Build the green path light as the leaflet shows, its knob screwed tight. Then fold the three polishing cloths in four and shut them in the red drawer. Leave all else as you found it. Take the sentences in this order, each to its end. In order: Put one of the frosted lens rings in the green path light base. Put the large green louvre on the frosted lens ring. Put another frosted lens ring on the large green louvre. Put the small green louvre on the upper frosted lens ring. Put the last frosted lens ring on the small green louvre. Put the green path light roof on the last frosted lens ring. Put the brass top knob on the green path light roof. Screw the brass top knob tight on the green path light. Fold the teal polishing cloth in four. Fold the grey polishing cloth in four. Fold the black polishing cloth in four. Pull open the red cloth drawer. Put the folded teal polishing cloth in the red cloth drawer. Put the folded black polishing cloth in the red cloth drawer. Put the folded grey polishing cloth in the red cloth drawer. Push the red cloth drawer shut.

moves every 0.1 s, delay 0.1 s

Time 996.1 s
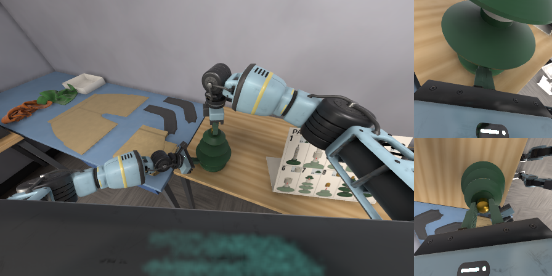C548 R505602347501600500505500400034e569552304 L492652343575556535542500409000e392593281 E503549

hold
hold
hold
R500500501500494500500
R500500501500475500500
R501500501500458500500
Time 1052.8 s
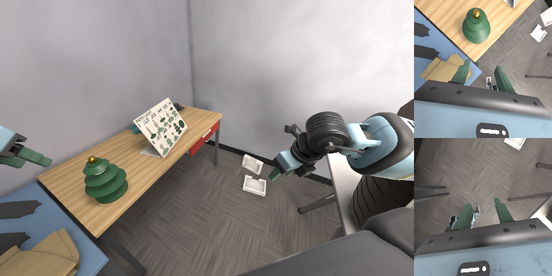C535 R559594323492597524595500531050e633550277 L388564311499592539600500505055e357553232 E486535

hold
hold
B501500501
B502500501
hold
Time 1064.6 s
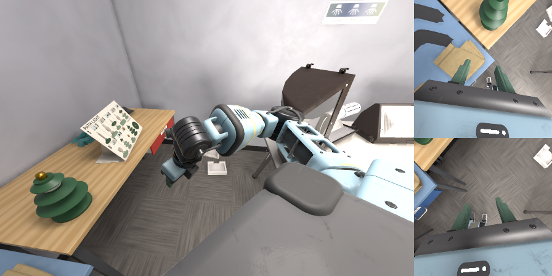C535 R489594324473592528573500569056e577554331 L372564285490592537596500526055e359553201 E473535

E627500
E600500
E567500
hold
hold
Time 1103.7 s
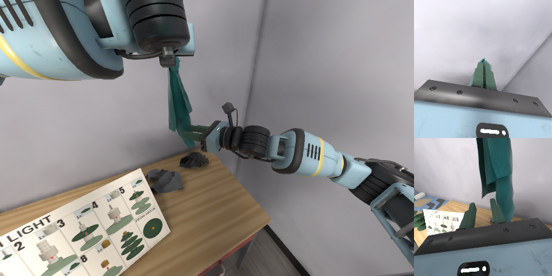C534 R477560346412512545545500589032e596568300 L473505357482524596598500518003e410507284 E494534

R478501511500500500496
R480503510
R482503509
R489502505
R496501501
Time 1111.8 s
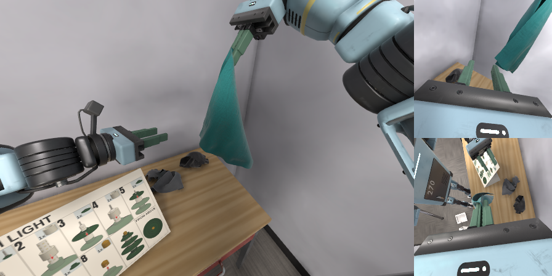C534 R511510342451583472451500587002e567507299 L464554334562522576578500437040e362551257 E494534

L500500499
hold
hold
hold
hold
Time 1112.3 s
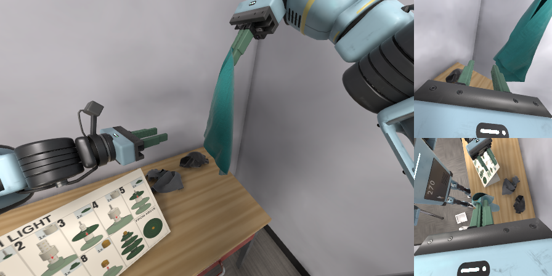C534 R511510342451583473451500587002e567507299 L464554334561522576578500437040e362551257 E494534

hold
hold
hold
hold
hold
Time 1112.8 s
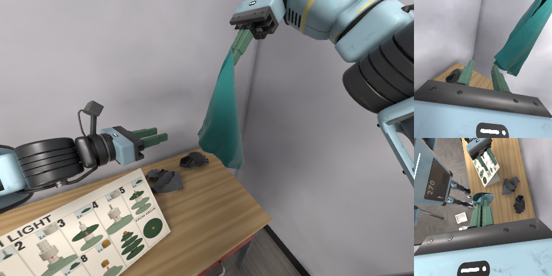C534 R512510342451583473451500587002e567507299 L464554334561522576578500437040e362551257 E494534

hold
hold
hold
hold
hold
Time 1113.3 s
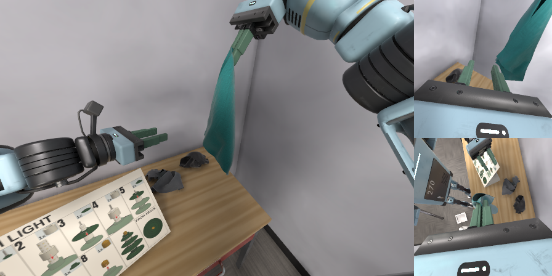C534 R512510342451583473452500587002e567507299 L464554334561522576578500437040e362551257 E494534

hold
hold
hold
hold
hold
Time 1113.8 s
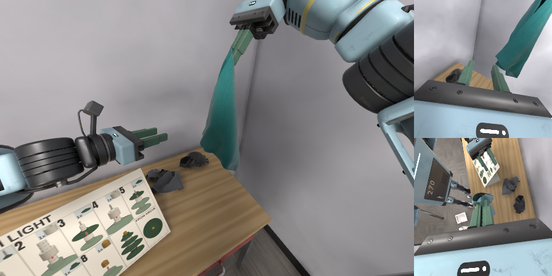C534 R512510342451583473452500587002e567507299 L464554334561522576578500437040e362551257 E494534

hold
hold
hold
hold
hold
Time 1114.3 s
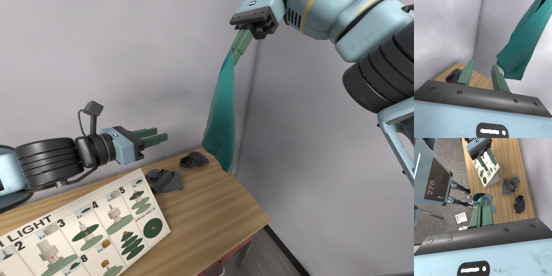C534 R512510342451583473451500587002e567507299 L464554334561522576578500437040e362551257 E494534

hold
hold
hold
hold
hold
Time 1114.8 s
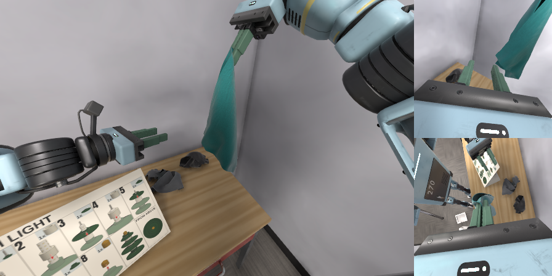C534 R512510342451583473451500587002e567507299 L464554334561522576578500437040e362551257 E494534

hold
hold
hold
hold
hold
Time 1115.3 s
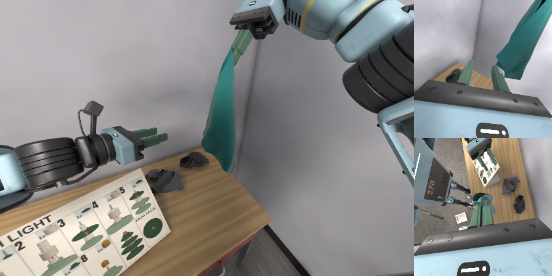C534 R512510342451583473451500587002e567507299 L464554334561522576578500437040e362551257 E494534

hold
hold
hold
hold
hold
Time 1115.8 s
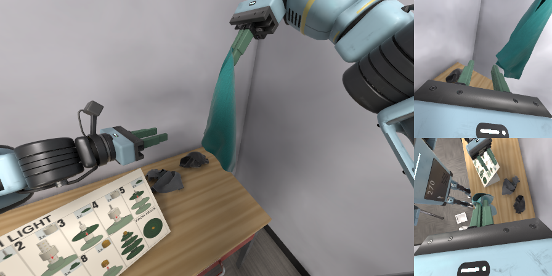C534 R512510342451583473451500587002e567507299 L464554334561522576578500437040e362551257 E494534

hold
hold
hold
hold
hold
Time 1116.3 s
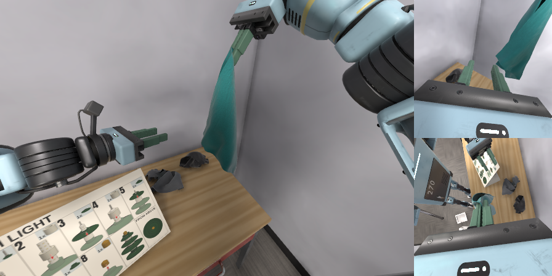C534 R512510342451583473451500587002e567507299 L464554334561522576578500437040e362551257 E494534

hold
hold
hold
hold
hold
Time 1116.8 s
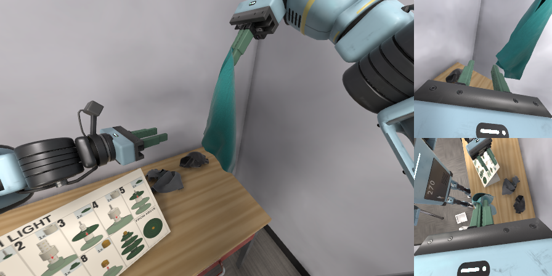C534 R512510342451583473451500587002e567507299 L464554334561522576578500437040e362551257 E494534

hold
hold
hold
hold
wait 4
R500500500504495498500e496494496 L500501501
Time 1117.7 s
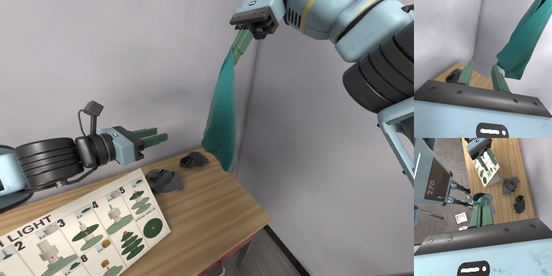C534 R512510342451583473451500587002e567507299 L464554334561522576578500437040e362551257 E494534

R500500501509491497500 L500502501501500500500
R500500502511489496500e492489493 L500503500
R500499502510489496500 L500502499
R499499502510489496500 L500503499500501499500
R499501503510489496500 L500504500
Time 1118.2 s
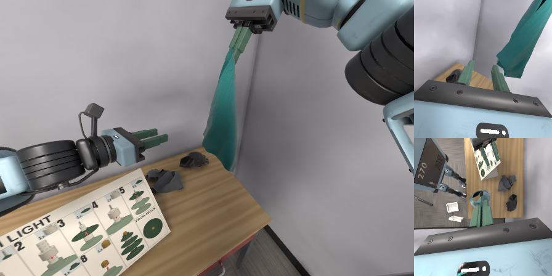C534 R511510343461590479435489576002e562502296 L464555334562521576577500437040e362553257 E494534

R499500503511489496500 L500503501
R500500502511489496500 L500502500501500500500
R500500502510490496500 L501503500
R500500503510490496500 L500503500
R500499503510489496500 L500502500
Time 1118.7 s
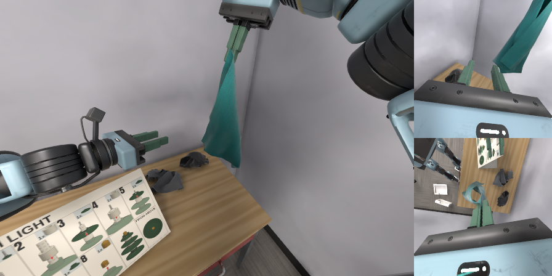C534 R511510345471595491421482558002e561500295 L464557334562520576577500436040e362554257 E494534

R499499503510489497500 L500503500500501499500
R499500503510489497500e504492495 L500503500
R500500503510489496500 L500503500
R499498502510490496500 L500502500501500500500
R499499503510490496500 L501503500
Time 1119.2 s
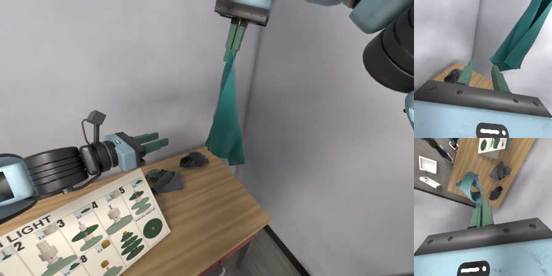C534 R511510346479598504409479537002e563497292 L464559334563519575577500436040e362555256 E494534

R499499503511489496500 L500503500
R499499503510489497500 L500503500
R499499503510489497500 L500503500501501499500
R499499503510489496500 L500503500
R498498503510489496500 L500503500
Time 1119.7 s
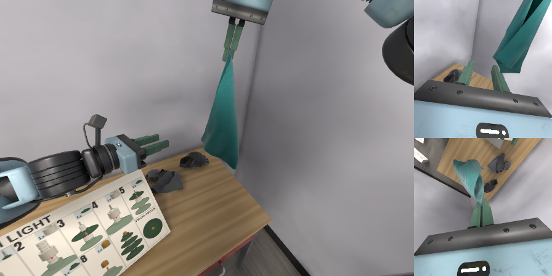C534 R510509348483597519403481513002e567495290 L464560334564518575576500435040e362557256 E494534

R498498503510489496500 L500503500
R499499503510490496500 L501503500
R499498503510490496500 L501502500
R498498503510489496500 L500503500
R498499503510489496500 L500503500501501499500e500508498
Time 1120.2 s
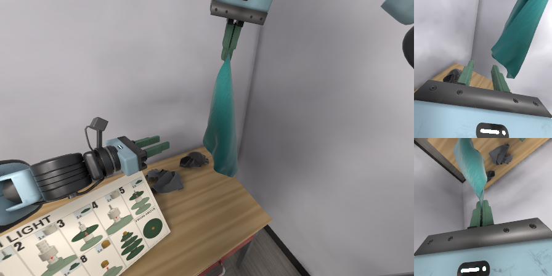C534 R509508350485593534401488490002e571494289 L465562334564518575576500435040e362558256 E494534

R498499503510489497500 L500503500e501511498
R498498503510489497500 L500503500e501509499
R498498503510489496500 L500502500e501507499
R498498503510490496500 L500503500e501507500
R498498501506494498500
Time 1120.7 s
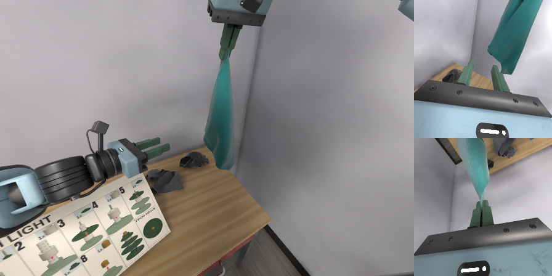C534 R508507351483586548405499468002e577494288 L465563334565517574575500434040e362563255 E494534

hold
hold
hold
hold
hold
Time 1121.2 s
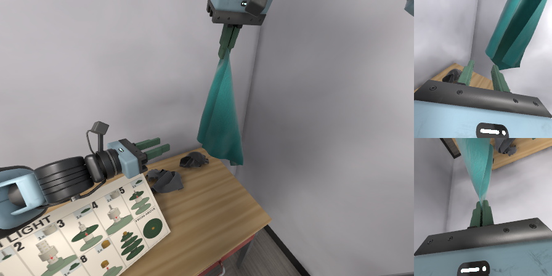C534 R508507351482585549406500467002e577494288 L465563333565517574575500434040e362563255 E494534

hold
hold
hold
hold
hold
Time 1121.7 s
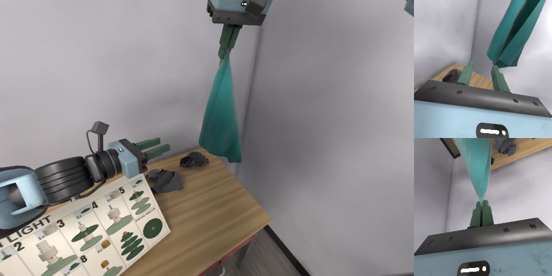C534 R508507351483585549406500467002e577494288 L465563333565517574575500434040e362563255 E494534

hold
hold
hold
hold
hold
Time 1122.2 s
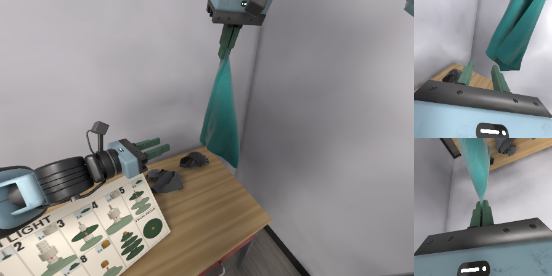C534 R508507351483585549406500467002e577494288 L465563333565517574575500434040e362563255 E494534

hold
hold
hold
hold
hold
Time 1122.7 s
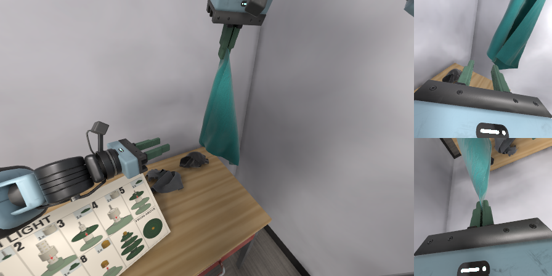C534 R508507351483585549406500467002e577494288 L465563333565517574575500434040e362563255 E494534

hold
hold
hold
hold
hold
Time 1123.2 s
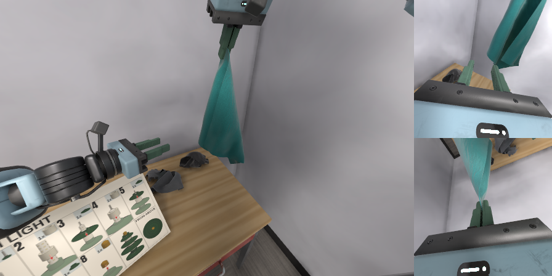C534 R508507351483585549406500467002e577494288 L465563333565517574575500434040e362563255 E494534

hold
hold
hold
hold
hold
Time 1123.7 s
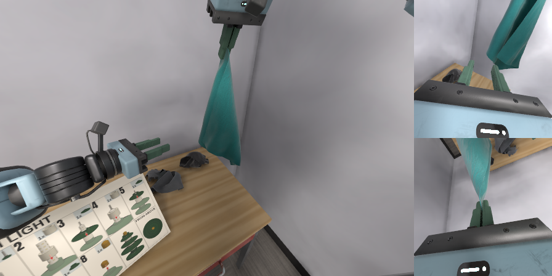C534 R508507351483585549406500467002e577494288 L465563333565517574575500434040e362563255 E494534

hold
hold
hold
hold
hold
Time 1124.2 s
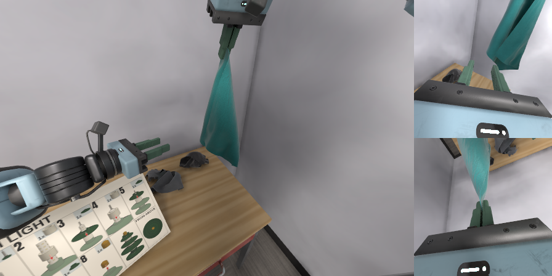C534 R508507351483585549406500467002e577494288 L465563333565517574575500434040e362563255 E494534

hold
hold
hold
hold
hold
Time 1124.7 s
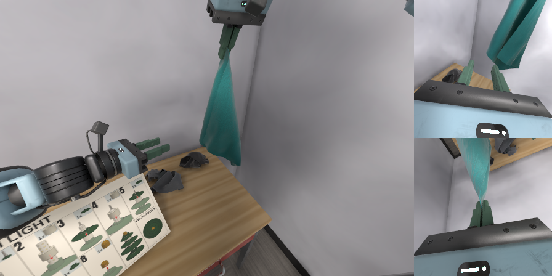C534 R508507351483585549406500467002e577494288 L465563333565517574575500434040e362563255 E494534

hold
hold
hold
hold
hold
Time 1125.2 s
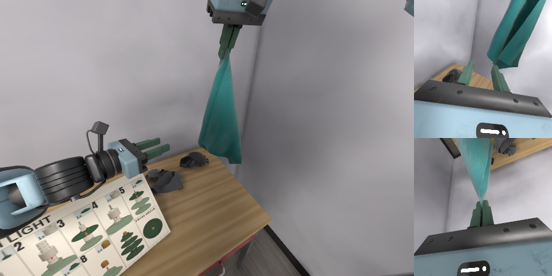C534 R508507351483585549406500467002e577494288 L465563333565517574575500434040e362563255 E494534

hold
hold
hold
hold
hold
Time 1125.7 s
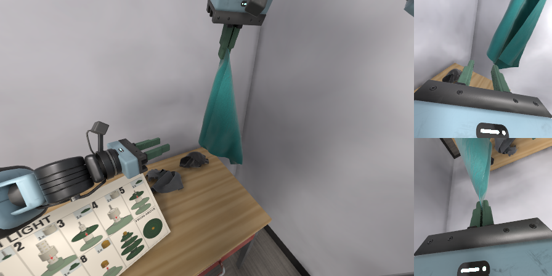C534 R508507351483585549406500467002e577494288 L465563333565517574575500434040e362563255 E494534

hold
hold
hold
R502499497500498500500 L501500500497504503500
R503497494500495499500 L503499501495507506500
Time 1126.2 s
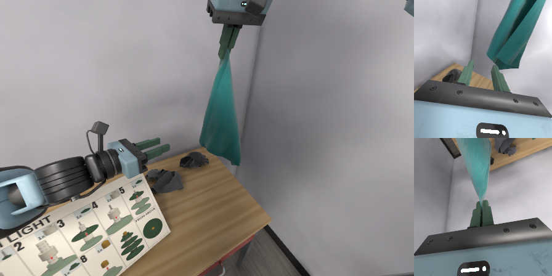C534 R508507351482585549406500466002e578494288 L465564333566519572574500433040e362561255 E494534

R504496493500494499500 L503498501494508508500
R503498493499495500500 L503499500493509508500
R503498493499495500500 L502498500493509507500
R503498493499495499500 L502498500493508507500
R503498493499495499500 L502499500493508508500
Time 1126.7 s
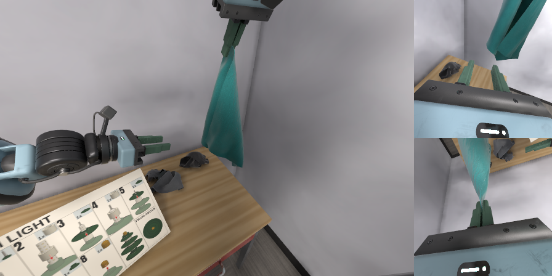C534 R510506347478586546410500457002e581495287 L466562334572537558562501422040e363546258 E494534

R503497493500494500500 L504499499493509507500
R503497493500494500500 L507499497496511504500e506493508
R503498493499495499500 L511499496499514500500e505502508
R502497493499495499500 L512499496501515499500
R502498493499495500500 L511501496501515499500
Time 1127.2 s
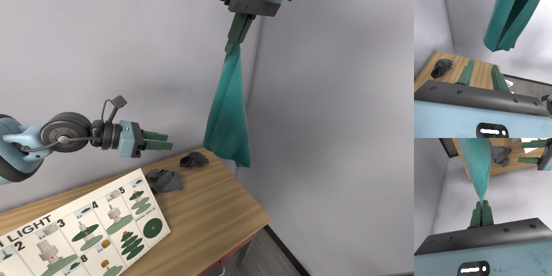C534 R512504343475587543415501448002e584495287 L470562333581544539544500410040e366544263 E494534

R503498493499495500500 L512499495501515498500
R504497493500494499500 L512499495501515498500
R504497493500494499500 L512499496501515498500
R503497493499495500500 L511499496501515498500
R501499495499497500500 L511499496500513496500
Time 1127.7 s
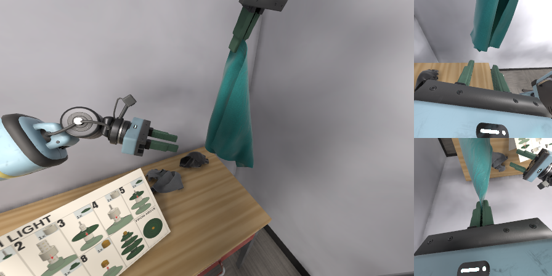C534 R513503339471587539420500440002e587496286 L477562331590541515517500401040e371552270 E494534

R501499498 L511499497500511493500
R501499498500499500500 L511499498500510492500
R501499498500498500500 L511498498500509493500
L512498497500509493500
R501500499500499500500 L512499497500510492500
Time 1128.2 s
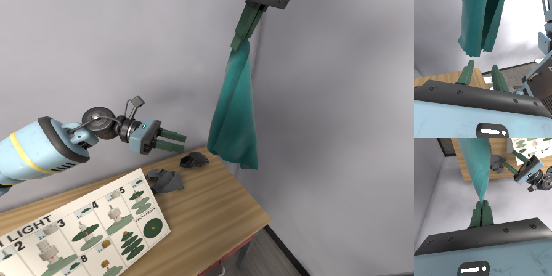C534 R514503338470587538422500438002e587496286 L483561329596528497497499400040e378561276 E494534

R501499498500499500500 L511499498500510492500
R500499498500498500500 L510498498500509493500
L506499498500506496500
L502500499500502498500
L500500500
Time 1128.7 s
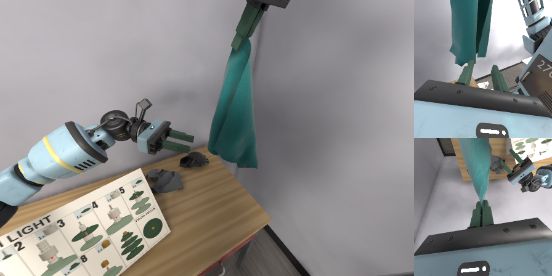C534 R514502338469587538423500436002e588496286 L487560328597519485484500401040e384567280 E494534

R500500500
hold
hold
hold
hold
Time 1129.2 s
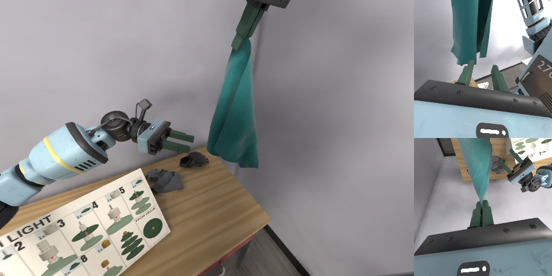C534 R514502338469587538423500436002e588496286 L487560328597518485485500401040e384567280 E494534

hold
hold
hold
hold
hold
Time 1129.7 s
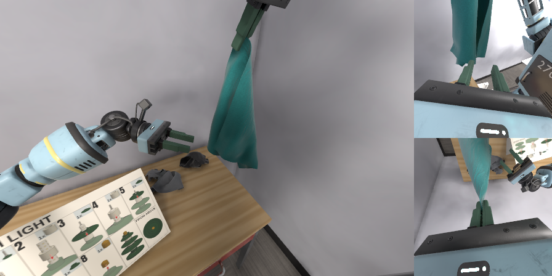C534 R514502338469587538423500436002e588496286 L487560328597518485485500401040e384567280 E494534

hold
hold
hold
hold
hold
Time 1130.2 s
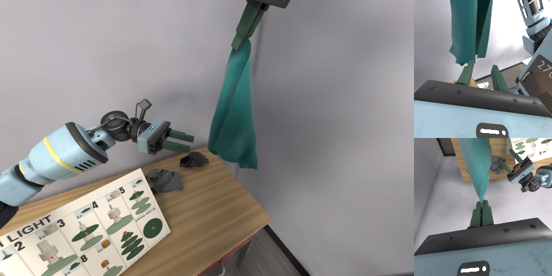C534 R514502338469587538423500436002e588496286 L487560328597518485485500401040e384567280 E494534

hold
hold
hold
hold
hold
L510502499
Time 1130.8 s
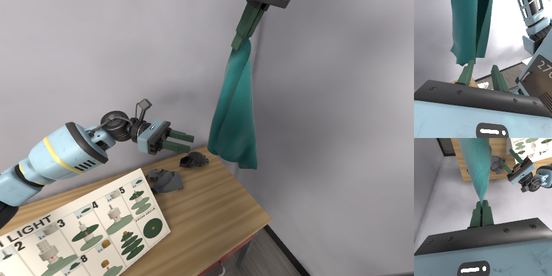C534 R514502338469587538423500436002e588496286 L487560328597518485485500401040e384567280 E494534

L520504497
L525505497e510498509
L524505497e510498509
L520504497e509500507
L516502497e509501505
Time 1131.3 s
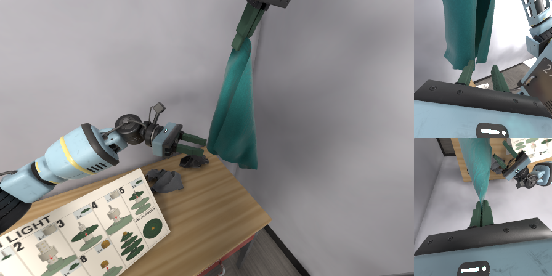C534 R514502337469587538423500436002e588496285 L499563326597518485484500401040e389567284 E494534

L514502498
L513503498
L511504498
L508502497
L507501496
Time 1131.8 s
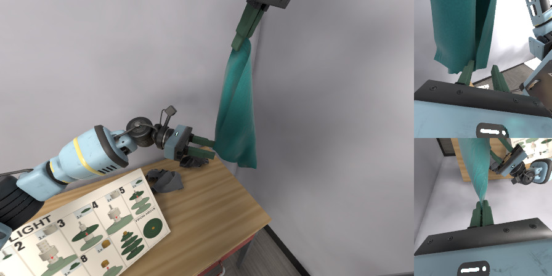C534 R514502338469587538423500436002e588496286 L505564325597518485484500401040e392568286 E494534

L507501496
hold
L501500499
hold
hold
